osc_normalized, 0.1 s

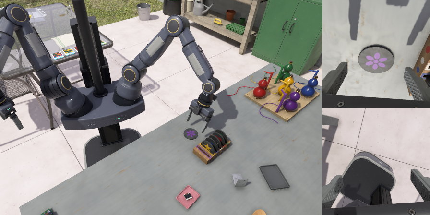R 171 -414 934, 0 0 -100, -77 -64 0, 110. L 407 416 857, 12 -31 -94, 94 34 0, 92. Base. Camera 1042 9 1663, -69 24 -68, 33 94 0

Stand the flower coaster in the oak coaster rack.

[0.000, 0.000, 0.000, 0.000, 0.000, 0.000, -1.00, -0.002, -0.002, -0.010, -0.018, -0.005, -0.001, -0.66, 0.000, 0.000, 0.000]
